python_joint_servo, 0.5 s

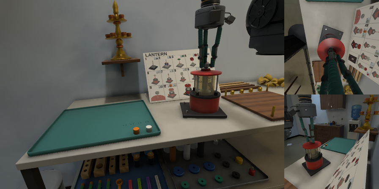R joints 35 16 8 118 -17 63 -153, 368 -309 212, 0 0 -100, 100 -8 0, 31. Torso joints 740. Base. Camera 254 328 286, 55 -78 -30, -83 -55 -7
arm.servo_j([0.602, 0.285, 0.139, 2.066, -0.295, 1.095, -2.673])
arm.gripper.move(0.031)
torso.move(0.740)
base.move(0.000, 0.000, 0.000)

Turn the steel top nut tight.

arm.servo_j([0.570, 0.333, 0.137, 2.069, -0.286, 1.087, -2.483])
arm.gripper.move(0.023)
